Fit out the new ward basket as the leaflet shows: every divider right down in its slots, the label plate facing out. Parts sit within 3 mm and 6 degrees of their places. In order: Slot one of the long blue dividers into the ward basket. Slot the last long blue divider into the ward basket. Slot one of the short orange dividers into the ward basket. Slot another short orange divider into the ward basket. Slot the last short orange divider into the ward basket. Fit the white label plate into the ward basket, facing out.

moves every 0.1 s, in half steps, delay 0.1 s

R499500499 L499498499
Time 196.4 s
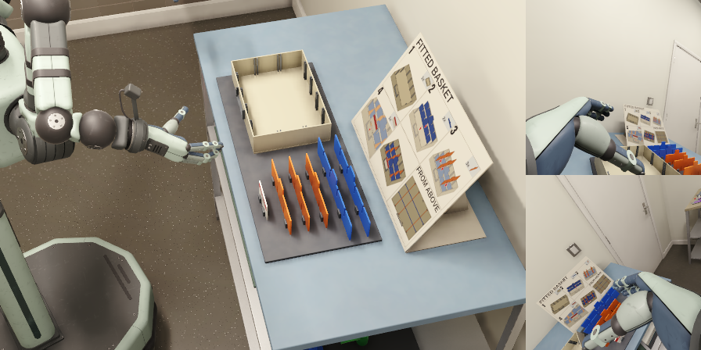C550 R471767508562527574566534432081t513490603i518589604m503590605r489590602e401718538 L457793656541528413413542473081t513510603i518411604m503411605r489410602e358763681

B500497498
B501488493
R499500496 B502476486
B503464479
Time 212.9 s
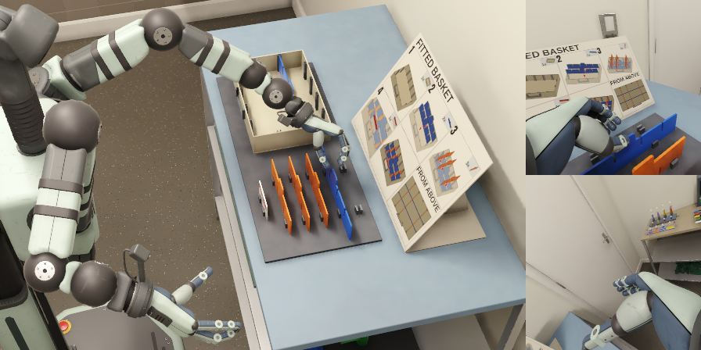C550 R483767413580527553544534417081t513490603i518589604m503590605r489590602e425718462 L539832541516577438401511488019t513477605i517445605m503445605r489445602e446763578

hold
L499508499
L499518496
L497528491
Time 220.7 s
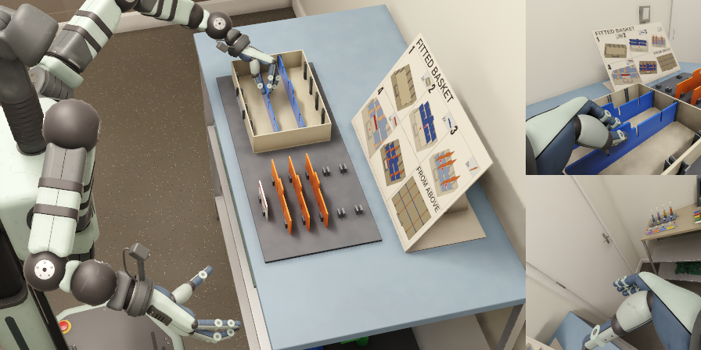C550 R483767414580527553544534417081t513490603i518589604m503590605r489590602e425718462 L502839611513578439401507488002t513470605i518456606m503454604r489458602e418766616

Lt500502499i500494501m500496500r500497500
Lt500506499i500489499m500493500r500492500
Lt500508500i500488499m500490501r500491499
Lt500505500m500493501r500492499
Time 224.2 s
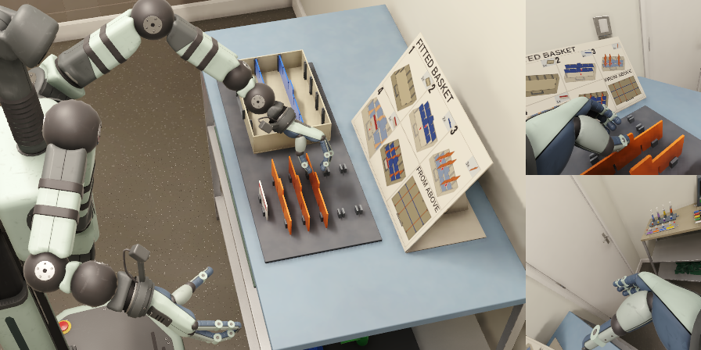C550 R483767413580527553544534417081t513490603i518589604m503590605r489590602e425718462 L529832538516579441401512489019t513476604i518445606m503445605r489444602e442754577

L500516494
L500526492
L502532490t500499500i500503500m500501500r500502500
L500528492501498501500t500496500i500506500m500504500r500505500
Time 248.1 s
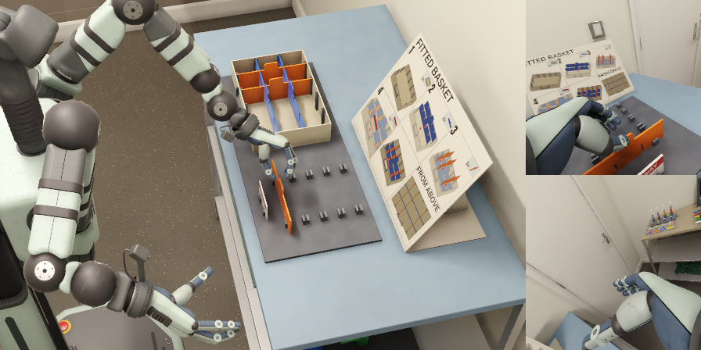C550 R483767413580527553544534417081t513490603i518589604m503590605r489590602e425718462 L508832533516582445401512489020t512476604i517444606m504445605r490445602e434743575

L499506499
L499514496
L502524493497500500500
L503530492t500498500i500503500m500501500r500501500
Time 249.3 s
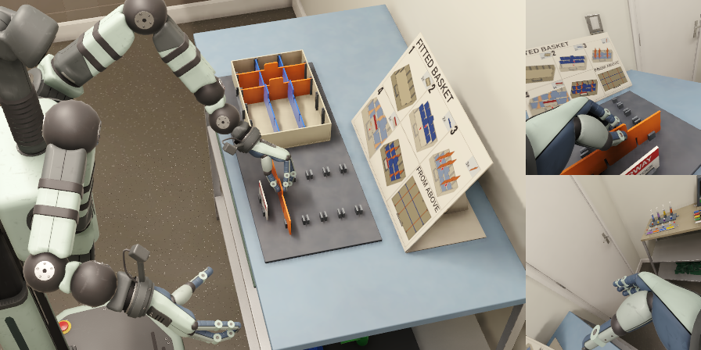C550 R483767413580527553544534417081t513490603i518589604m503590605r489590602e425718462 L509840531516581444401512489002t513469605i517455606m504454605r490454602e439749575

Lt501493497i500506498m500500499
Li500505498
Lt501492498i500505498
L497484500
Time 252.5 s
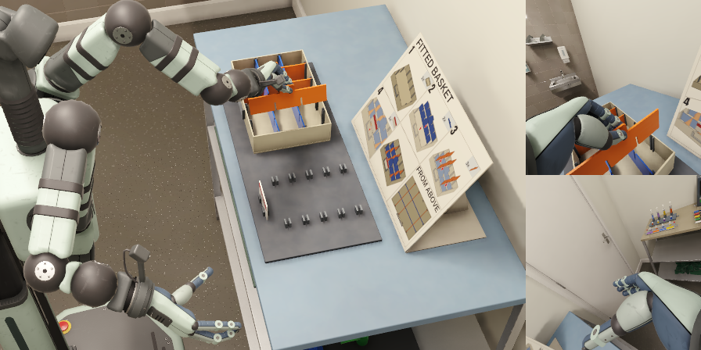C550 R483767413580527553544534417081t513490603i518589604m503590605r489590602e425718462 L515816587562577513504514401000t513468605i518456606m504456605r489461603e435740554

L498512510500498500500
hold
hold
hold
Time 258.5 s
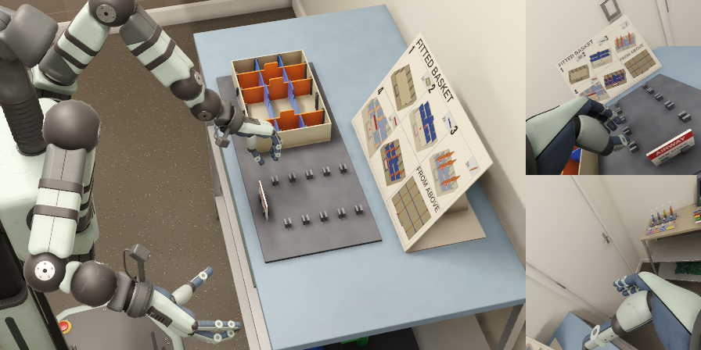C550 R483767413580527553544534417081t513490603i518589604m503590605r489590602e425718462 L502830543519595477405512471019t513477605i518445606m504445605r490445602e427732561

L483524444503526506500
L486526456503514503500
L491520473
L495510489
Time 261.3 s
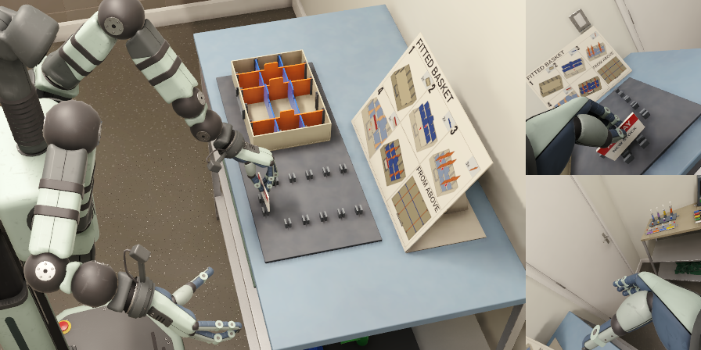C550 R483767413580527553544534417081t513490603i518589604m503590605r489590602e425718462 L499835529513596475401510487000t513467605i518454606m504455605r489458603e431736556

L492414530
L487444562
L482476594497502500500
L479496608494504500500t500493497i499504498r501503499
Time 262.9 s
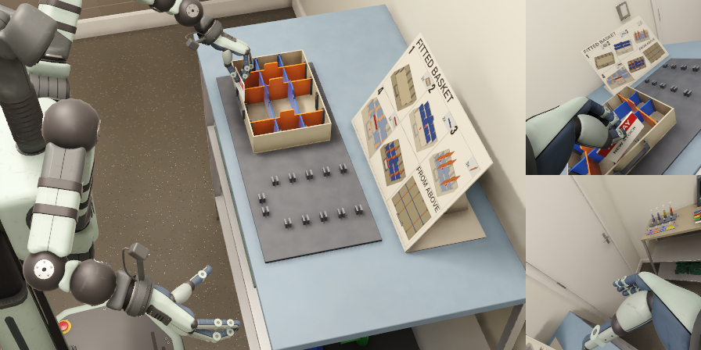C550 R483767414580527553544534417081t513490603i518589604m503590605r489590602e425718462 L485822604509593466401507492000t513466604i518454605m504455605r490459602e399738608

L498512504
hold
L499500496
hold
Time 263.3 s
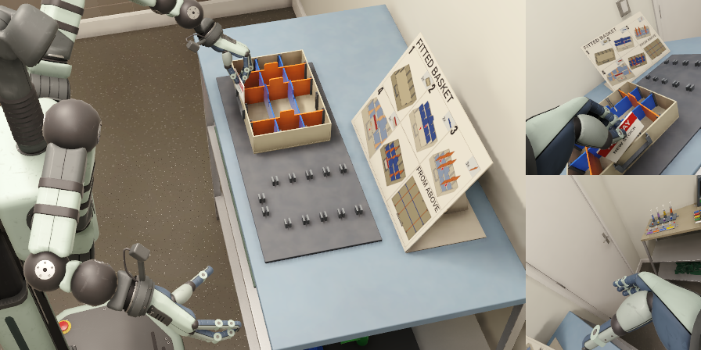C550 R483767414580527553544534417081t513490603i518589604m503590605r489590602e425718462 L485825605509594466401507492000t513466604i518454605m504455605r490459602e399741609

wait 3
Lt499494498
L499498496
hold
hold
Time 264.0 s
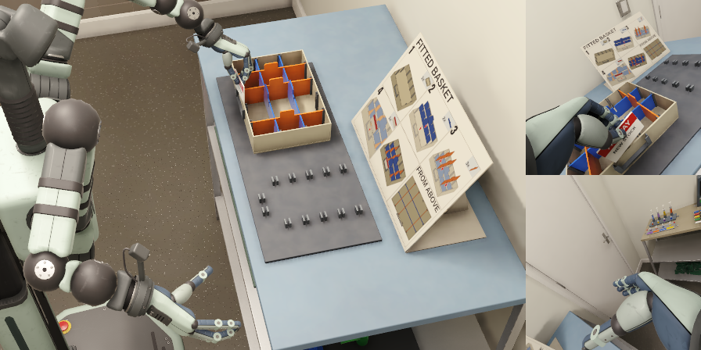C550 R483767414580527553544534417081t513490603i518589604m503590605r489590602e425718462 L485825605509594466401507492000t513467604i518454605m504455605r490459602e400741609

hold
L496502501503506497500
L491508503506510494500
L491512503504510493500
L491512503503510494500
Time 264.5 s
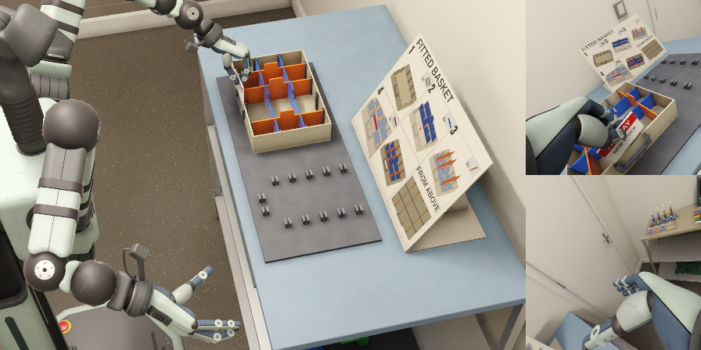C550 R483767414580527553544534417081t513490603i518589604m503590605r489590602e425718462 L485826605510594467400509496000t513467604i518454605m504455605r490459602e399741610

L494512503503508497500
L500512500
L506508500
L508504500
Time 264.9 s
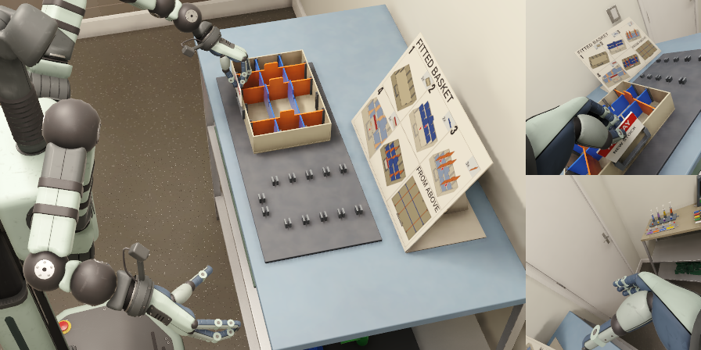C550 R483767414580527553544534417081t513490603i518589604m503590605r489590602e425718462 L484829606510594469401511501000t513467604i518454605m504455605r490459602e400743611

L504504499
L500506500
L496506501
L496504501501500499500
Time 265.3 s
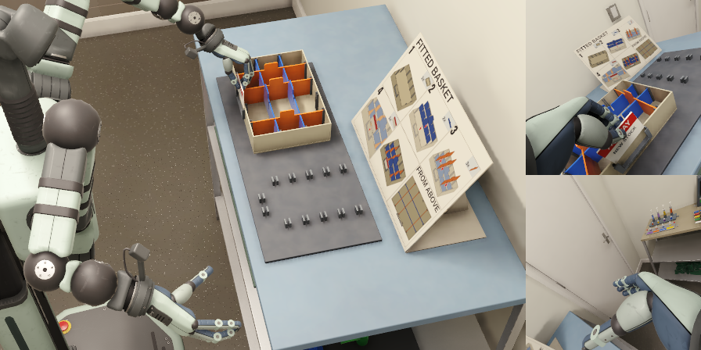C550 R483767414580527553544534417081t513490603i518589604m503590605r489590602e425718462 L486830606510594469401511501000t513467604i518454605m504455605r490460602e402744612

L497506497510500502500
L499510493517498503500
L499506493
L497502494504500502500
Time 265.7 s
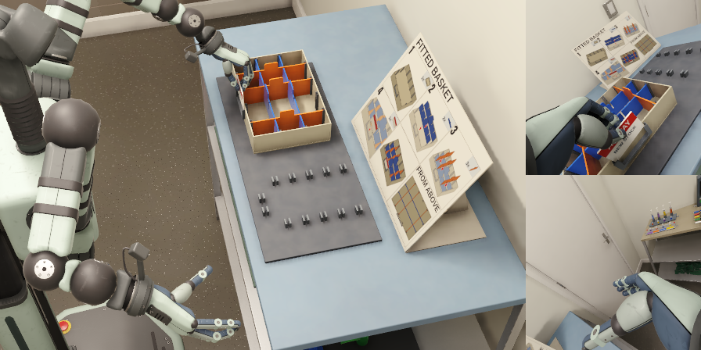C550 R483767414580527553544534417081t513490603i518589604m503590605r489590602e425718462 L485832606510596475401510502000t513467604i518454605m504455605r490459603e403743610

hold
hold
L499508499
L499516499
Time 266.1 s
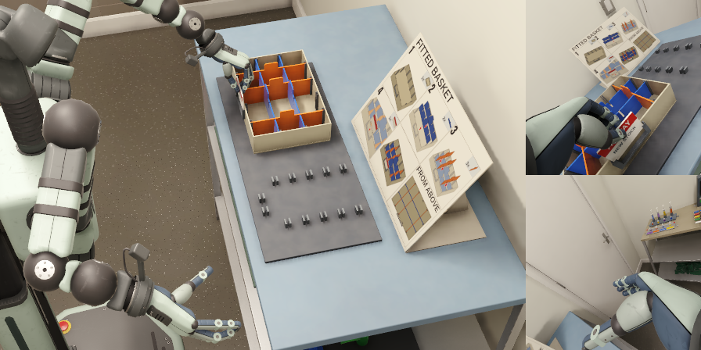C550 R483767414580527553544534417081t513490603i518589604m503590605r489590602e425718462 L485833606509597476400510502000t513467604i518454605m504455605r490459603e404742609

L499518499
L499514499t499495499i500503499
Lt500498500i500501500r500501500
Lt500500499i500499500m500499500r500499500
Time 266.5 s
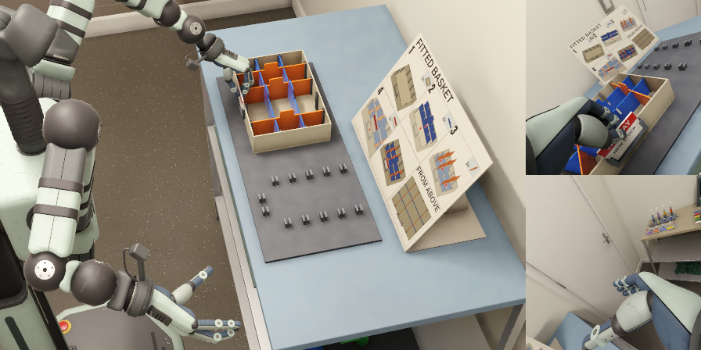C550 R483767414580527553544534417081t513490603i518589604m503590605r489590602e425718462 L485836606509597476400509502000t513467605i518454605m504455605r490459603e406744610

Lt500501500
Li500499500m500498500r500498500
Lt500501500i500499500m500498500
Lt500503500i500497500m500496500r500497500
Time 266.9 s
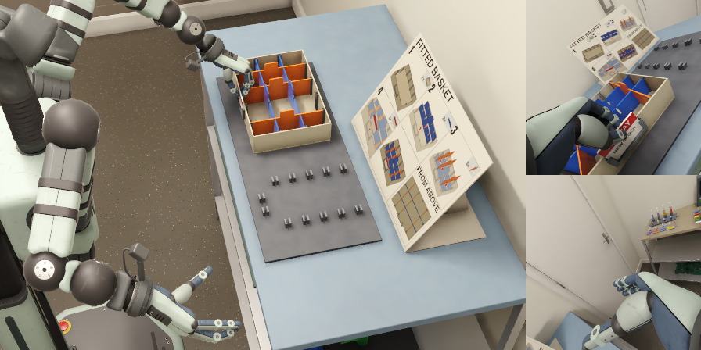C550 R483767414580527553544534417081t513490603i518589604m503590605r489590602e425718462 L485837606509597476400510502003t513468605i518452605m504454605r490458603e406745610

Lt500507500i500494500m500493501r500492500
L499494499t500507500i500494500m500493501r500492499
L499484499r500489500
L496470498i500498500m500497500r500493500
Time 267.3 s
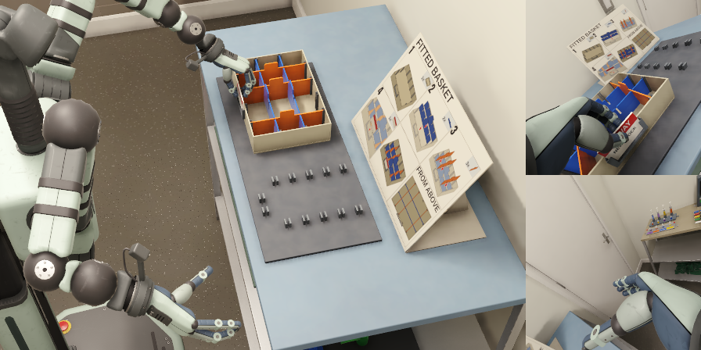C550 R483767414580527553544534417081t513490603i518589604m503590605r489590602e425718462 L485836606509597476400510502014t513474605i518447605m504448605r490452602e405744610

L493448498497500500500
L486432497492500497500
L470428495485500495500t500504500i500496500m500496500r500496500
L461430493479500495500t499508500i500493500m500493500r500492500
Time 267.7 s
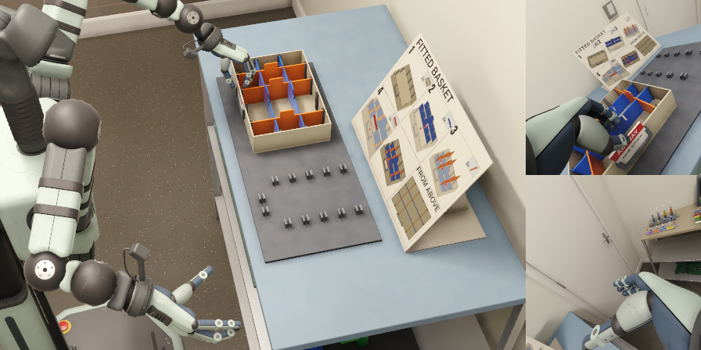C550 R483767414580527553544534417081t513490603i518589604m503590605r489590602e425718462 L484826606510596474401510501018t513476605i518445605m503445605r490445602e400740608

L458434493476500495500t500511500i500490500m500490500r500490500
L462444495476502495500t500512500i500489500m500489500r500489500
L472460496483502497500t500512500i500489500m500489500r500489500
L483474497490500498500t500511500i500489500m500490500r500489500e482496498
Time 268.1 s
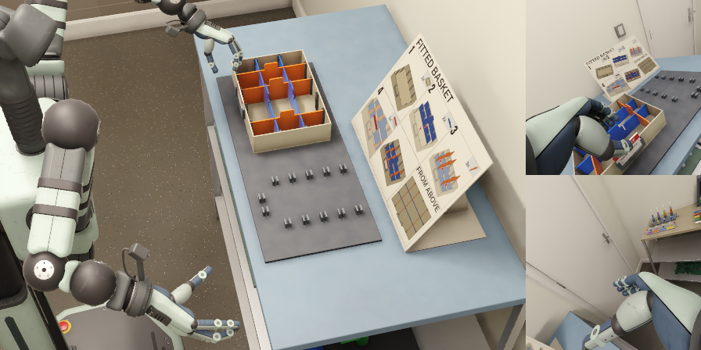C550 R483767414580527553544534417081t513490603i518589604m503590605r489590602e425718462 L476812604513590458401514499039t513486605i518435606m503435605r490434602e385738610

Lm500493500r500493500e497494494
L497496497
hold
hold
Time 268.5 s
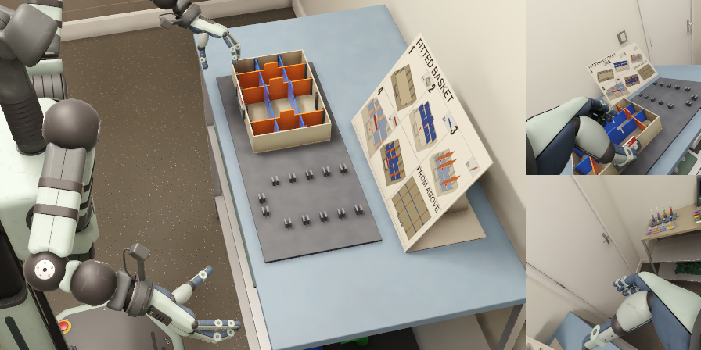C550 R483767414580527553544534417081t513490603i518589604m503590605r489590602e425718462 L474809604514588454401515499060t513497605i518425606m503425605r490424602e383738610

hold
hold
hold
hold
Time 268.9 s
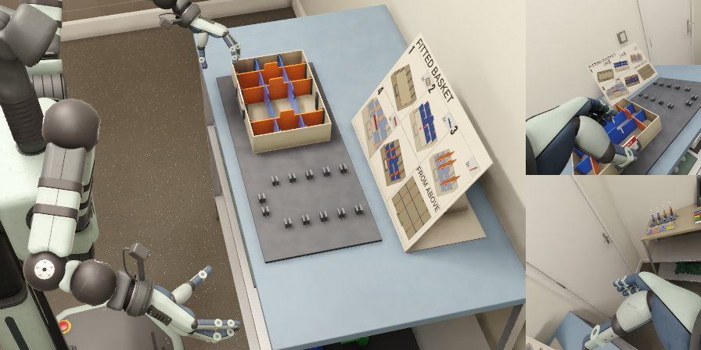C550 R483767414580527553544534417081t513490603i518589604m503590605r489590602e425718462 L474809604514588454401515499060t513497605i518424606m503425605r490424602e383738610

hold
hold
hold
hold
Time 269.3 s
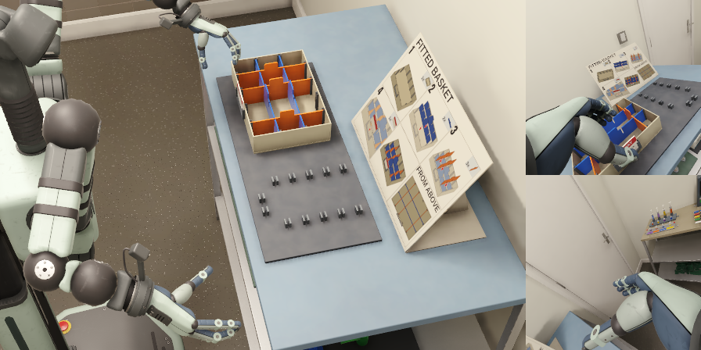C550 R483767414580527553544534417081t513490603i518589604m503590605r489590602e425718462 L474809604514588454401515499060t513497605i518424606m503425605r490424602e383738610

done
